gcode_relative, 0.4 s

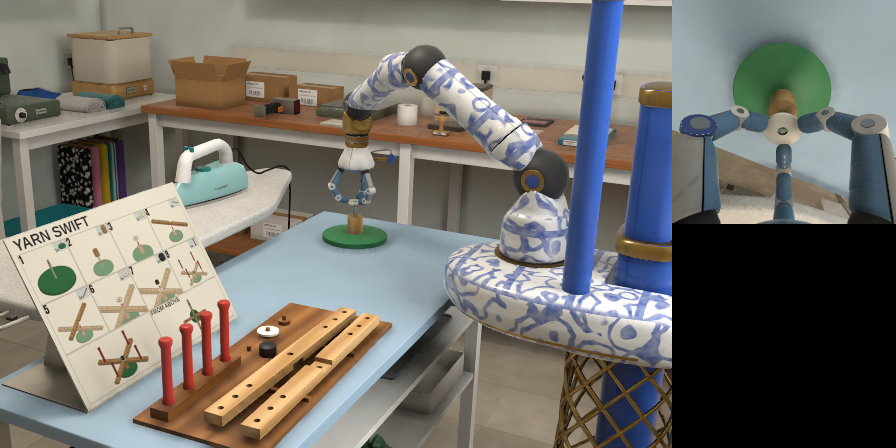R 576 -205 880, -1 1 -100, -6 100 1, 35, tips 0 -27 132, 22 12 132, -21 12 132. Base. Camera -321 1633 1465, 44 -85 -30, -89 -46 2

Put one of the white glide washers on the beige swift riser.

G91 G1 X0.0 Y0.0 Z-3.7 A0.0 B0.0 C0.0 S19.6
